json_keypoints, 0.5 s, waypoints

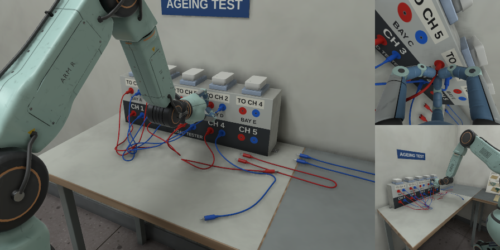R 639 78 151, 95 12 -29, 26 -85 47, 6, tips 0 -12 132, 9 5 130, -10 6 132. Base. Camera -153 -468 546, 71 56 -43, 61 -79 -3
{"arm": {"points": [525.3, 63.2, 186.7, 635.7, 89.1, 145.2, 642.4, 66.9, 157.5], "thumb": [0.0, -12.4, 132.0], "index": [8.6, 4.8, 130.2], "middle": [-9.6, 5.6, 131.6]}, "base": [0.0, 0.0, 0.000]}

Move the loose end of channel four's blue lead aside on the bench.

{"arm": {"points": [436.3, 35.6, 237.7, 530.1, 58.4, 162.8, 550.7, 31.3, 194.8], "thumb": [0.0, -21.0, 132.8], "index": [18.6, 10.1, 132.4], "middle": [-18.3, 10.6, 132.5]}, "base": [0.2, 0.0, 0.000]}
